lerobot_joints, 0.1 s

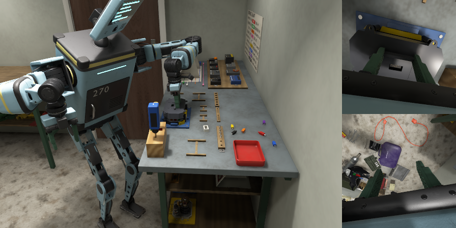R joints 126 84 -91 131 -83 96 -123, 352 -376 144, 1 0 -100, 17 99 0, 70. L joints 126 58 -103 136 -94 85 113, 373 239 88, 8 6 -100, 58 -81 0, 59. Torso joints 418. Base. Camera 1211 -695 650, -62 65 -44, 74 68 -4
{"right_j1.pos": 126.2, "right_j2.pos": 84.3, "right_j3.pos": -90.7, "right_j4.pos": 131.1, "right_j5.pos": -82.8, "right_j6.pos": 96.4, "right_j7.pos": -123.0, "right_grip.pos": 64, "left_j1.pos": 126.2, "left_j2.pos": 57.8, "left_j3.pos": -103.2, "left_j4.pos": 135.8, "left_j5.pos": -94.0, "left_j6.pos": 85.3, "left_j7.pos": 113.3, "left_grip.pos": 54, "t1.pos": 418.2, "forward.pos": 0.0, "left.pos": 0.0, "turn_left.pos": 0.0}

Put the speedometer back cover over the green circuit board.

{"right_j1.pos": 126.1, "right_j2.pos": 84.3, "right_j3.pos": -90.7, "right_j4.pos": 131.1, "right_j5.pos": -82.8, "right_j6.pos": 96.4, "right_j7.pos": -123.0, "right_grip.pos": 64, "left_j1.pos": 125.5, "left_j2.pos": 57.8, "left_j3.pos": -103.5, "left_j4.pos": 135.8, "left_j5.pos": -94.9, "left_j6.pos": 84.9, "left_j7.pos": 113.4, "left_grip.pos": 45, "t1.pos": 418.2, "forward.pos": 0.0, "left.pos": 0.0, "turn_left.pos": 0.0}
